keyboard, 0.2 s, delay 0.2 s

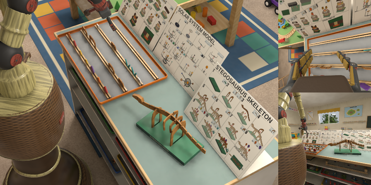R -162 1271 1674, 17 87 46, 39 37 -84, 94. Camera 1466, -1 74 67, 100 1 0

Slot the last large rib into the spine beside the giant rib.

> a27 f5 w13 k2 q3 j3
